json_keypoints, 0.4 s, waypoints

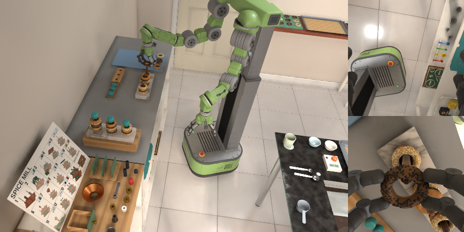R 558 -160 133, 0 0 -100, -64 77 0, 40, tips 18 -30 131, 18 26 130, -18 25 130, -18 -28 130. L 350 458 62, 0 0 -100, 97 -23 0, 126, tips 18 74 147, 18 -74 147, -18 -74 147, -18 74 147. Base. Camera 878 1526 1311, -22 -68 -70, -97 25 7
{"right": {"points": [557.5, -159.9, 253.4, 577.0, -182.5, 133.4, 538.6, -136.6, 133.5], "thumb": [18.3, -30.0, 130.9], "index": [18.4, 25.8, 130.2], "middle": [-18.4, 25.5, 130.1], "ring": [-18.4, -28.0, 130.4]}, "left": {"points": [350.7, 457.8, 182.2, 421.6, 440.8, 62.1, 279.4, 474.2, 62.3], "thumb": [18.4, 74.0, 146.6], "index": [18.4, -74.1, 146.5], "middle": [-18.4, -74.1, 146.5], "ring": [-18.4, 74.1, 146.5]}, "base": [0.0, 0.0, 0.000]}

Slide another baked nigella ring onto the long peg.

{"right": {"points": [556.4, -159.4, 184.2, 571.1, -176.3, 64.2, 542.1, -141.7, 64.3], "thumb": [18.3, -27.0, 129.9], "index": [18.4, 18.0, 128.0], "middle": [-18.4, 18.3, 127.3], "ring": [-18.4, -19.1, 127.3]}, "left": {"points": [350.5, 457.6, 182.4, 421.4, 440.7, 62.3, 279.2, 474.1, 62.4]}, "base": [-0.2, 0.1, 0.000]}
